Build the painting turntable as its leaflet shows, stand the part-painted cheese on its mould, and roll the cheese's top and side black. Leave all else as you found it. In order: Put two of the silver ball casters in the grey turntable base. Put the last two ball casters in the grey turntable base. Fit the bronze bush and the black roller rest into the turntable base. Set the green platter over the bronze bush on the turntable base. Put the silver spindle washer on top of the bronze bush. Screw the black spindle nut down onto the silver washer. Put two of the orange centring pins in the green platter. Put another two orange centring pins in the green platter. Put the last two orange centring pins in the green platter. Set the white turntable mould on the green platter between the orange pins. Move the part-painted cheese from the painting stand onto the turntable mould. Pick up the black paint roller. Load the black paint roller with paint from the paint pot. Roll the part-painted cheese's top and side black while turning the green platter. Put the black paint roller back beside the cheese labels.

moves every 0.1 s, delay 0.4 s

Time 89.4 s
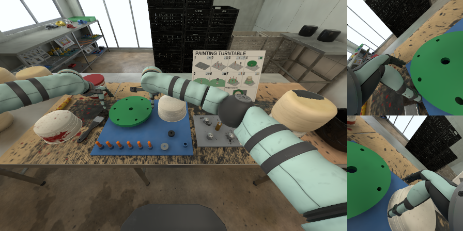C547 R475601368490600500507501600080t513490603i520589604m505590606e541557303 L412602368511599500506500400080t513510603i520412605m505411605e383541276 E500540

hold
hold
hold
hold
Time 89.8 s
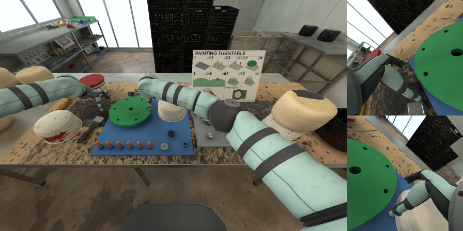C547 R473605368490599501508500600080t513490603i520589604m505590606e538559302 L408606368511599500507499400080t513510603i520412605m505411605e383543276 E500540

hold
hold
R503499498 L503498499
R504499498 L504498499
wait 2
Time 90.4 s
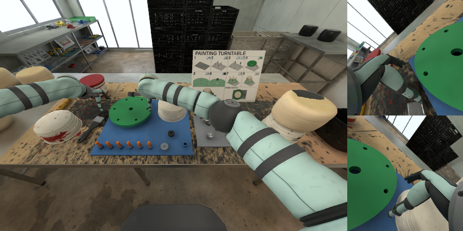C547 R473605369490599501508500600080t513490603i520589604m505590606e538559302 L408606368511599500507499400080t513510603i520412605m505411605e383544276 E500540

hold
hold
hold
hold
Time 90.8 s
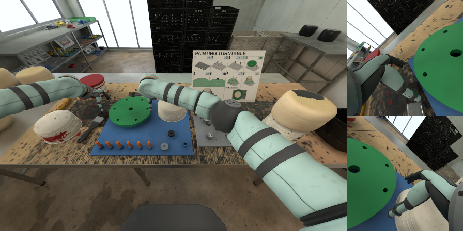C547 R473606368490599501508500600080t513490603i520589604m505590606e539559303 L409606368511599500507499400080t513510603i520412605m505411605e383544276 E500540

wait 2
R501507498 L502506498
R501516497 L503515497
R500519497 L503519498e504507506
R499518498 L504518499
R494513499 L508512499
R490507498 L512506498
R489502497e481496494 L513502498
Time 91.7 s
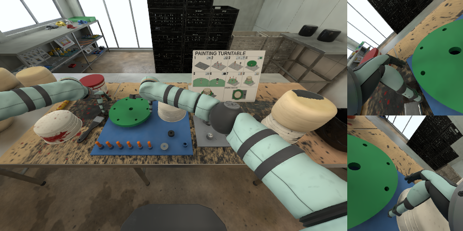C547 R473609368490599501508500600080t513490603i520589604m505590606e539561302 L409609368511599500507499400080t513510603i520412605m505411605e383545277 E500540

R490499497t501500500e482494494 L512500498
R493498498 L510499499500500500500
Rt508500501i503500500 Lt507501500i503501500
Rt511500501i505500500 Lt509501501
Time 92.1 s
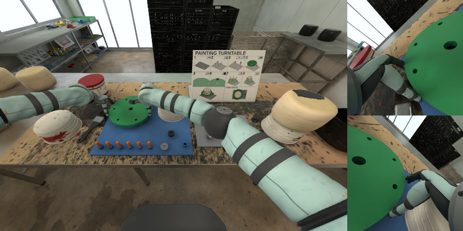C547 R470616368490599500508500600080t512490603i520589604m505590606e534564300 L412616368511599500507499400080t512510603i520412605m505411605e384547278 E500540

Rt512501501i506500500 L507499499t511500501i505501501
Rt514502501 Lt512500501i506501501
Rt515502501i507500500 Lt513499501i507501501
R497492496t514502501i507500500 L507493499t514499501i508501501
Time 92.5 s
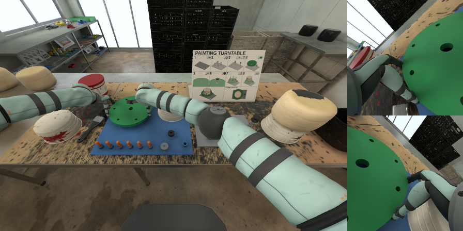C547 R469616369490599501508500600080t505489602i516589604m505590606e530562299 L414616368510599500508500400080t506510602i515410604m505411605e385547279 E500540

R497483495i508500500 L508484499t515499500i508502501
R502474494t514502501i507500500 L514473498t515500500i508502501
R511467491t515502501i507500500 L523466495t516500500i508502501
R522464488t516503501i507500500 L535463492t514499500i509502501
R531464486t517503501i508499500 L544464490i509503501
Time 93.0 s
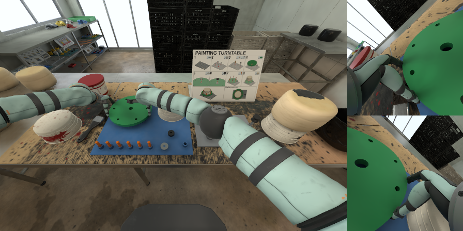C547 R469613368490600501508500600080t507490602i517589604m505590606e532561299 L414614367510600500508499400080t508510603i516410604m505411605e385546278 E500540

R538471485t517504501e545487509 L552471488t514498500i509503501
R543481485t517504500i508499500 L557480487t513498500i510503501
R545489484t515504501i509499500 L559488486t512497501i510504501e519492519
R546493484t512504501 L560493486t514498500
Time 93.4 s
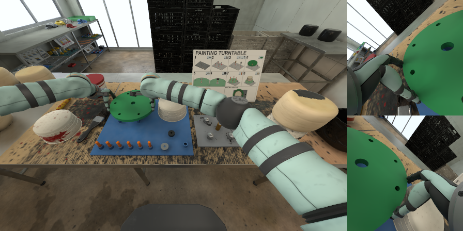C547 R480600366490599502508499600080t508489602i518590604m505590606e549556305 L424600365510600501508500400080t509510602i518410604m505411605e385540278 E500540

R546496484 L561495485i510505501
R547497483t509505501i509499500 L562496484t512498500
R546497483t510504501 L561496484t510497500
R545497484t509504501i510498500 L560496485t508496501
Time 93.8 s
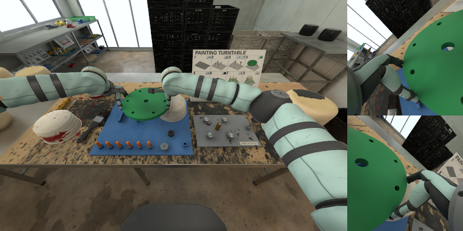C547 R498596361490599502508499600080t510489602i519589604m505590606e567554306 L442596361510600501509500400080t508510602i519410604m505411605e389537282 E500540

R546497484t508504501 L560496485t508496501
R546496484 L561496484t508497501i509505502
R546496484i511498500 L560496484
R545497484i511497500 L559496484i509506502e546496518
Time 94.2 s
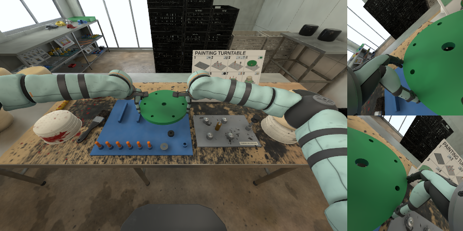C547 R521596355490599502509499600080t508489602i519590604m505590606e589554300 L465596355510600500509500400080t508510602i520410604m505411605e398536291 E500540

R545498484 L559496484
R545498484 L559497484i510507502
R545500484 L558499484
R544503484i512496500 L557503483
